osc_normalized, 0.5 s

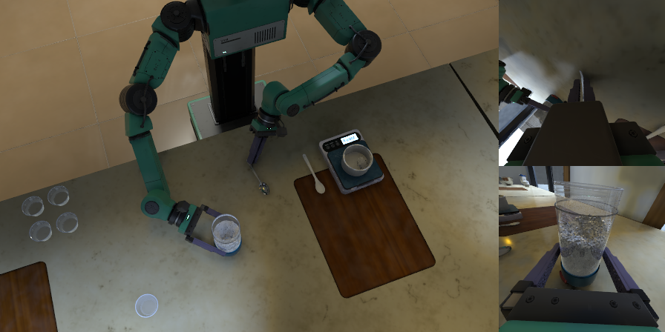R 653 -252 60, 65 72 -24, 74 -67 -1, 80. L 425 -96 24, 40 -47 -79, -5 85 -53, 6. Camera 1028 -317 1363, -40 14 -91, 33 94 0

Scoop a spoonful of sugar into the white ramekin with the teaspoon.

[-0.193, -0.218, 0.080, 0.000, 0.000, 0.000, -1.00, -0.059, 0.070, 0.192, -0.003, -0.011, 0.000, 0.49]
